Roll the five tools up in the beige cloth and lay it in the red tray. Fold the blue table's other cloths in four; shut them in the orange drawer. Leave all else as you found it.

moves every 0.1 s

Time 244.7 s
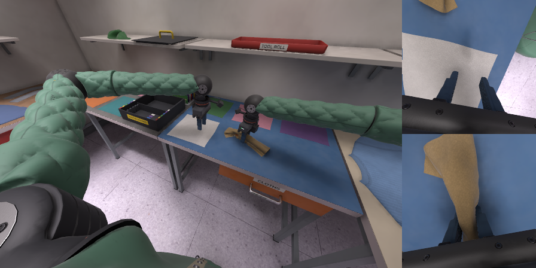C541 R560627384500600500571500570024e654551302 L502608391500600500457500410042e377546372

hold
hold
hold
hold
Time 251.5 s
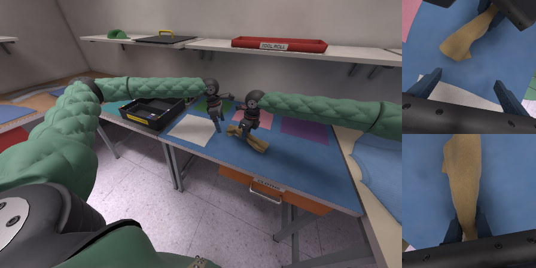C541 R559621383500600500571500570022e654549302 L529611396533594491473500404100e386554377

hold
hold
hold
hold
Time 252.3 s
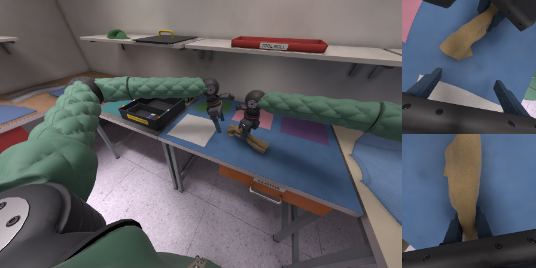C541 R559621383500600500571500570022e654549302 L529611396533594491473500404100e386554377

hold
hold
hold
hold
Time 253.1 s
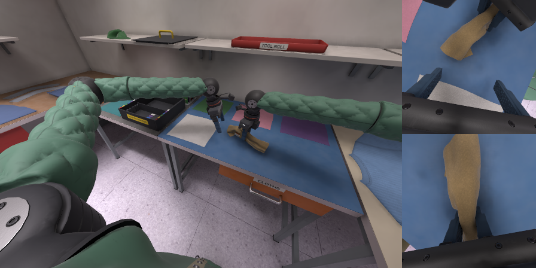C541 R559621383500600500571500570022e654549302 L529611396533594491473500404100e387554377

hold
hold
hold
hold
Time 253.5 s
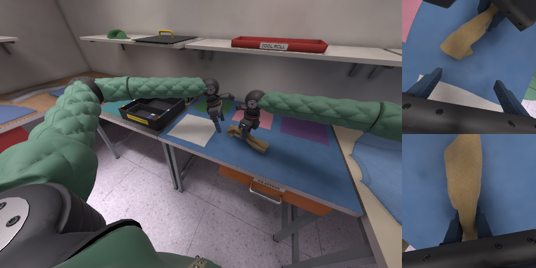C541 R559621383500600500571500570022e654549302 L529611396533594491473500404100e387554377

hold
hold
hold
hold
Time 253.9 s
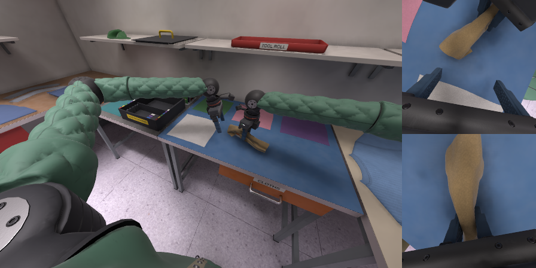C541 R559621383500600500571500570022e654549302 L529611396533594491473500404100e387554377

hold
hold
hold
hold
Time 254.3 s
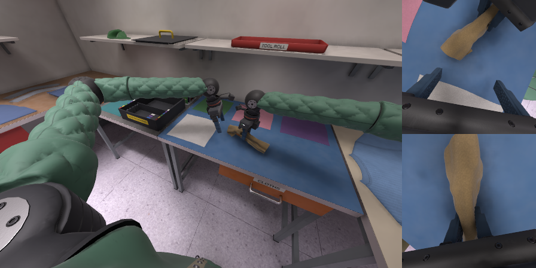C541 R559621383500600500571500570021e654549302 L529611396533594491473500404100e387554377

hold
hold
hold
hold
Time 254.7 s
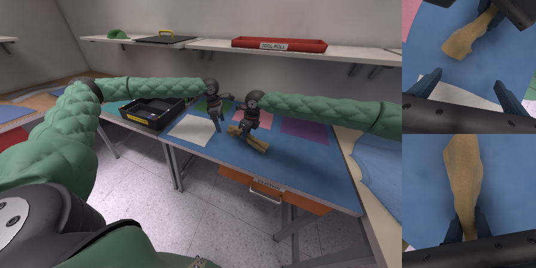C541 R559621383500600500571500570021e654549302 L529611396533594491473500404100e386554377

hold
hold
hold
hold
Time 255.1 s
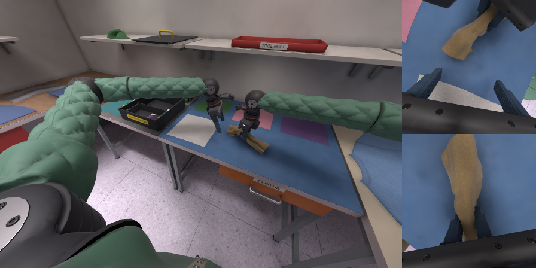C541 R559621383500600500571500570021e654549302 L529611396533594491473500404100e386554377

hold
hold
hold
L503499499501503501491
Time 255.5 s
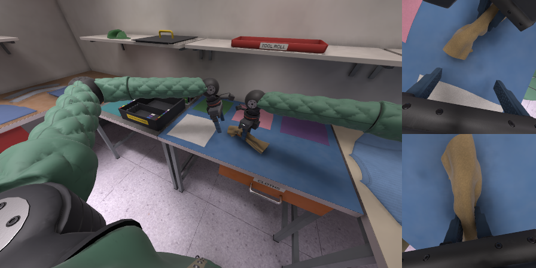C541 R559621383500600500571500570021e654549302 L529611396533594491473500404100e386554377

L507501500502506502474
L511503502503510503500
L512504503504512504484
L512503503505513505500
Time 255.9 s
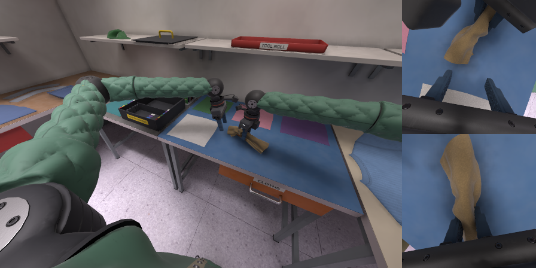C541 R559621383500600500571500570021e654549302 L532612397528596491461502408058e393554380

L513503503505513505483
L512505502505512505500e525499510
L511507502504512505496e524500509
L509511501503509503500e520503507
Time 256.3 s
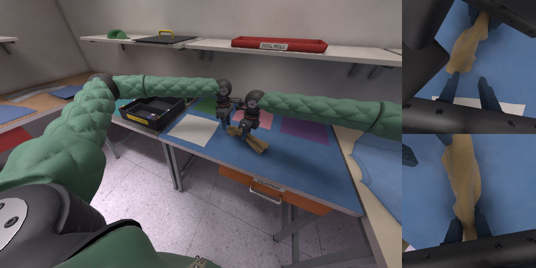C541 R559621383500600500571500570021e654549302 L537615398519598492444505417037e402552384

L507515500502504501500
L505518499
L503517499
L502513498
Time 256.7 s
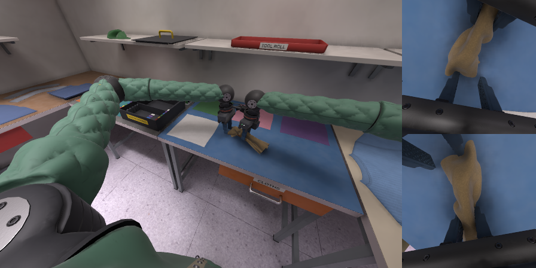C541 R559621383500600500571500570021e654549302 L539623399518598493441505419037e405555385

L502508498
hold
L500501499
hold
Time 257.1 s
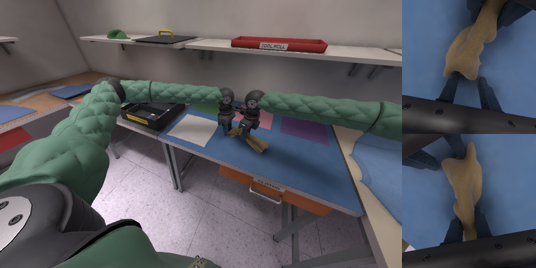C541 R559621383500600500571500570021e654549302 L540625399518598493442505419037e405557385

hold
hold
hold
hold
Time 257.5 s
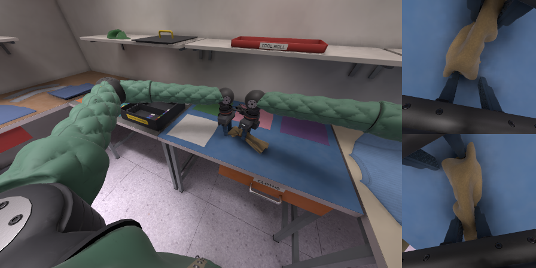C541 R559621383500600500571500570021e654549302 L540625399518598493442505419037e405557385

L501499500
hold
hold
L500499499
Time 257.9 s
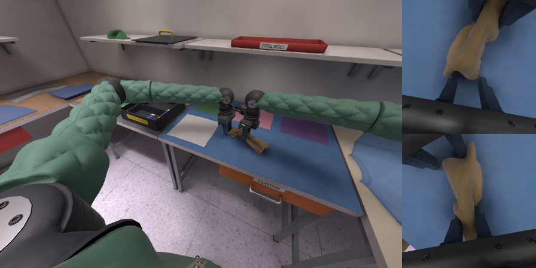C541 R559621383500600500571500570021e654549302 L540625399518598493442505419037e405557385

hold
L500499499500500500493
hold
L501499500
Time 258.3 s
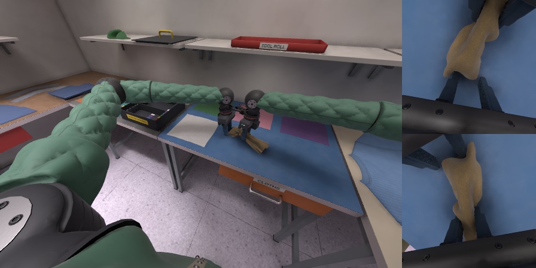C541 R559621383500600500571500570021e654549302 L540625399518598493442505419030e405557385

hold
hold
L500499499501501500492
hold
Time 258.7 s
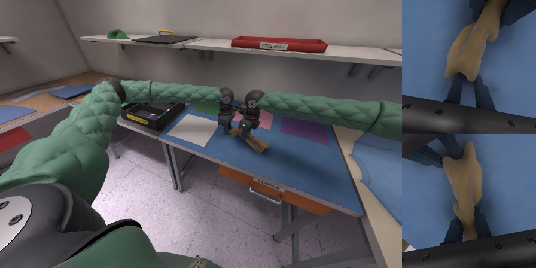C541 R559621383500600500571500570021e654549302 L540625399518598493441505419022e405557385

L501498499
L501498499500500500495
hold
L501499499
